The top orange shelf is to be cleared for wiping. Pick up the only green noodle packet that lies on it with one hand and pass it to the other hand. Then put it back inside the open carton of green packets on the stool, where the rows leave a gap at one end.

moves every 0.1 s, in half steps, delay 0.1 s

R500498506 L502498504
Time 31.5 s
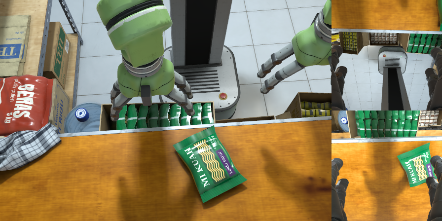C564 R486639324500600500600500505126t518426647i518574647m482574647r482426647e483601398 L561640338500600500400500495126t518574647i518426647m482426647r482574647e569605410

R488510519497500500500t500506500i500494500m500494500r500506500 L492504501493498499500
R470526540494500500500t500512500i500489500m500489500r500511500 L476510494481494494500
R451544561493502499500t500511500i500489500m500489500r500511500e489534525 L458518490470492492500e470574513
R435552576492502501500t500509499i500489499m500489499r500510499 L447522488461490490500
R426558587489502501500t500506500i500489500m500489500r500511500 L441526482457488488500
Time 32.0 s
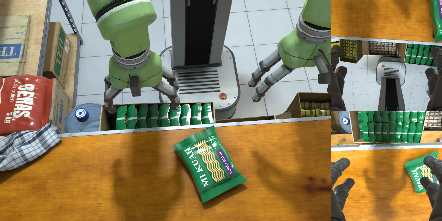C564 R479646332500600496600500505108t518438647i518562647m482562647r482438647e480608406 L555643335504599485401503490126t518574647i518426647m482426647r482574647e566614412

R425562591490504499500t500505500i500489500m500489500r500511500e482550548 L438528480454488489500e453592525
R424564588490504499500t500505500i500488500m500488500r500512500 L436528475451488489500
R427568588489502501500t500507500i500490500m500490500r500510500 L436530473451488489500
R427566588490502499500t500508500i500496500m500496500r500504500 L436532473452486487500
R429564586492502501500t500508500i500497500m500497500r500503500 L436534473451486489500
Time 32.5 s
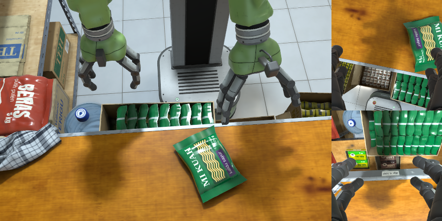C564 R457664357501599484600500502080t518449647i518546647m482546647r482454647e471637434 L537652326521580444404507474126t518574647i518426647m482426647r482574647e551642421

R431562581493502502500t500499500i500495500m500495500r500505500 L433534473451488489500
R438556573494502500500t500510500i500477497m500477497r500523497 L435532474452488487500
R446550567494502500500t500502500i500499500m500499500r500501500 L439530475457490488500
R455542556494502500500t500507500i500496500m500496500r500504500 L445528475461492490500
R464534546t500499500i500511501m500511501r500489501 L453526477465492491500
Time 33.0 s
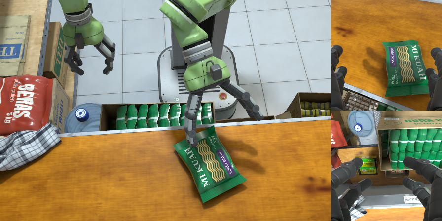C564 R441678375500597477600500501064t518456647i518537647m482537646r482463647e469654452 L520659318534550421408504462126t518574647i518426647m482426647r482574647e540654428

R471526536499502501500i500507500m500507500 L461520481470492492500
R482516524 L468516485476494494500
R494506513500500500500 L474514487480496496500
L483508493487498497500
hold
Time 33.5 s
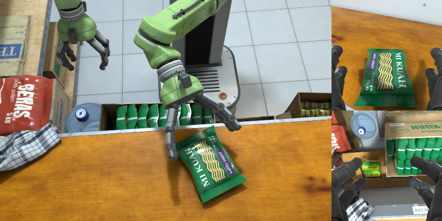C564 R437682380500597476600500500071t518456647i518543647m482543647r482457647e469657456 L511664314541532415410500457126t518574647i518426647m482426647r482574647e534654427

hold
hold
hold
hold
R503498503 L503498505
hold
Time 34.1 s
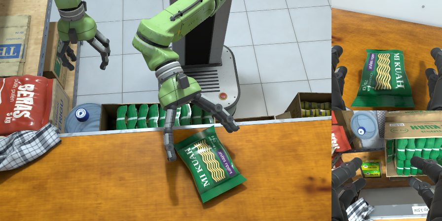C564 R437682380500597476600500500071t518456647i518543646m482543646r482457647e469657456 L511663314541531414410500457126t518574647i518426647m482426647r482574647e534654427

R504496504 L504496504
hold
hold
L508518497t500498500i500502500m500502500r500498500
L512536492t500493500i500507500m500507500r500493500
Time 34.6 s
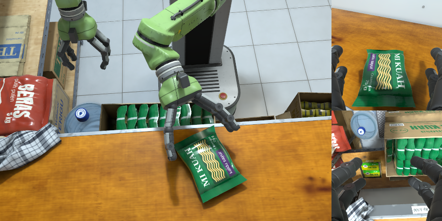C564 R437682380500597476600500500071t518456647i518543646m482543646r482457647e469656456 L512663314541531414410500457126t518574647i518426647m482426647r482574647e535654427

Re494526486 L514548491t500488500i500512500m500512500r500488500e504502496
L511546491t500489500i500511500m500511500r500489500
R501498501 L507538495t500491500i500511500m500511500r500489500
L504522501t500494500i500511500m500511500r500489500
Lt500496500i500511500m500511500r500489500
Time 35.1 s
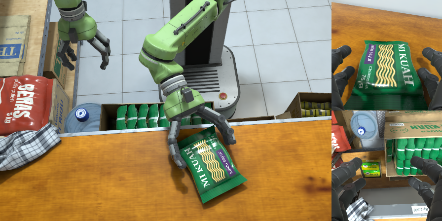C564 R437682380500597476600500500071t518456647i518543646m482543646r482457647e468660454 L514675311541531414410500457101t518559647i518442647m482442647r482558647e536655426

L502500504t500495500i500511500m500511500r500489500
Lt500493500i500511500m500511500r500489500
Lt500492500i500504500m500510500r500490500
Lt500492500i500505500m500504500r500495500
Lt500492500i500504500m500505500r500495500
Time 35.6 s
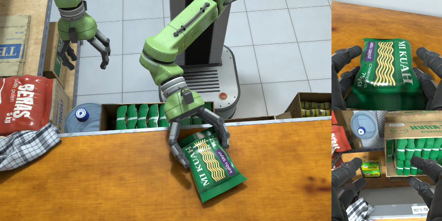C564 R437682380500597476600500500071t518456647i518543646m482543646r482457647e468660454 L514676311541531414410500457078t518549647i518455647m482455647r482546647e536655426

Lt500502500i500503500m500503500r500497500
Lt500499500i500509499m500510499r500490499
Lt500499500i500501500m500504500r500496500
Lt500496500
Lt500496500
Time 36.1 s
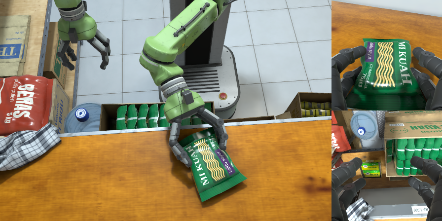C564 R437682380500597476600500500071t518456647i518543646m482543646r482457647e468660454 L514676311541531414410500457067t518546647i518462646m482458647r482542646e536655426

L499484510496502504500t500498500i500505500m500505500r500495500
L493460523490506515500t500495499i500513498m500512499r500488499
L486446543485512526500t500499500i500502500m500502500r500498500
L477444562479516535500i500494500
L472456577477518538500t500501500
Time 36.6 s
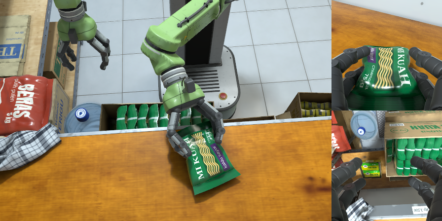C564 R437682380500597476600500500071t518456647i518543646m482543646r482457647e468660454 L511668317531529410408484463058t518540647i518467646m482459647r482540647e540664435

L467470583474518541500
R506492500497500500500 L462484584476518543500
R514480496 L458494586476520543500
R525466490494500500500 L461504583474520544500m500502500
R535456488492500501500 L466512577474520544500m500503499
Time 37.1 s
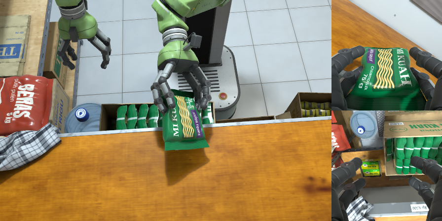C564 R439679379500597475600500500071t518456647i518543646m482543646r482457647e469658454 L500662339505516401418445487066t518541647i518459646m482457647r482542647e550678454

R545452486492500501500 L471520568473520543500r500498499
R550452483492500501500 L477528559473520543500
R555456480492500501500 L480536549474520544500m500503500
R560462478492500501500 L483542541476520543500r500498500
R561470477493500499500 L485546532476520543500
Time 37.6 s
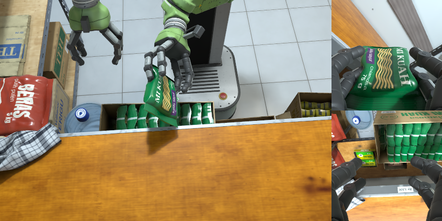C564 R451668374499595467600501500071t518456647i518543646m482543646r482457647e471655452 L492668354486491401446417516066t518541647i518459646m482458646r482542646e560688466

R562476475491500498500 L489552525476520543500m500504500
R565480475491498498500 L493552520477518541500
R564486476493498499500 L495550514478518537500r500497500
R560490478493500499500 L496542510481516531500
R555494480493500499500 L499538507485514526500r500497501
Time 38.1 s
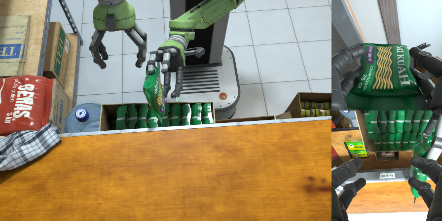C564 R467663366500592461600500500071t518456647i518543646m482543646r482457647e475656447 L489681360478465409482410539066t518541647i518459646m482459646r482541646e561691466

R551498481494500500500 L500530506487510523500m500504501
R546498485494500500500 L500524503490508518500e476486476
R540500488 L500516503492506512500r500498500
R535500488e512502495 Lm500504500
R529502491497500500500e511500497
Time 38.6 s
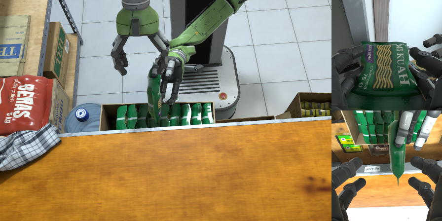C564 R479662362500591458600500500071t518456647i518543646m482543646r482457647e479658445 L489688360478453415499412548066t518541647i518459646m482459647r482541647e557689462

R525500493e507500498
R518500498
hold
R503500503 Lm500503499
R501500501499500499500 Lr500499499
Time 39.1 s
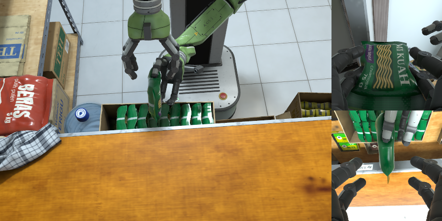C564 R484663359500590457600500500071t518456647i518543646m482543646r482457647e480658444 L489688361478453415500413549066t518541647i518459646m482459647r482541647e556689461

hold
hold
R500516497t500502500i500498500m500498500r500502500
R501534490499502499500t500508500i500492500m500492500r500508500
R500546484t500512500i500488500m500488500r500512500
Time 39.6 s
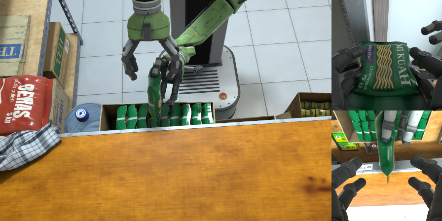C564 R484664359500590456600500500071t518456647i518543646m482543646r482457647e480659444 L489688361478453415500413549066t518541647i518459646m482459646r482541646e556689461

R500546482496502499500t500512500i500488500m500488500r500512500
R502536486t500512500i500488500m500488500r500512500 Lr500498500
R502522491t500513500i500488500m500488500r500512500
Rt500513500i500488500m500488500r500513500
R503500503500500500500t500506500i500488500m500488500r500512500 Lm500502500
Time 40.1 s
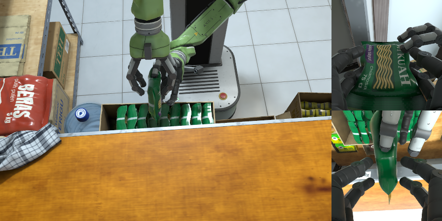C564 R484675354501589455600499498032t518477647i518525647m482525647r482475647e480667444 L489688360478453415500413548066t518541647i518459646m482459646r482541646e556689461

R503498503t500506500i500495500m500495500r500506500
Ri500495500m500495500r500505500
Rt500507498i500494498m500494498r500506498
Rt500510496i500487495m500488495r500513495 Lr500498501
Rt500512495i500485494m500485494r500515494 Lm500502501
